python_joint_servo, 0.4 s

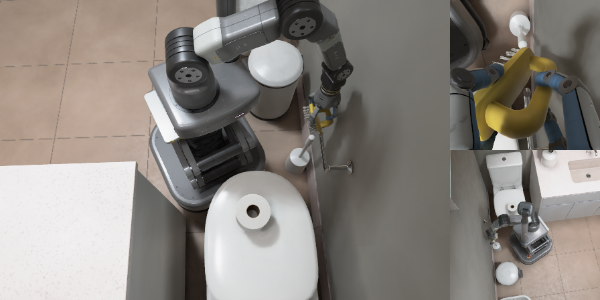R joints -70 59 94 -18 25 69, 194 383 119, 14 0 -99, 95 29 14, 51, tips 0 -39 123, 24 0 125, 0 25 125, -47 0 124. Torso joints 49. Camera 494 -111 1096, -32 13 -94, 45 89 -3
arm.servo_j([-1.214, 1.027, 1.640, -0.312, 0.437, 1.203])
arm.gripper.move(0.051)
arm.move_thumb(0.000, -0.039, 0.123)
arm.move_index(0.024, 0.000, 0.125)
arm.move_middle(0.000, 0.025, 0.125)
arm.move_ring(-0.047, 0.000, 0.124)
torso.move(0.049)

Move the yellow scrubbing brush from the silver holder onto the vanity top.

arm.servo_j([-1.222, 0.822, 1.759, -0.258, 0.525, 1.152])
arm.gripper.move(0.036)
arm.move_thumb(0.000, -0.022, 0.119)
arm.move_index(0.012, 0.000, 0.121)
arm.move_middle(0.000, 0.012, 0.122)
arm.move_ring(-0.032, 0.000, 0.123)
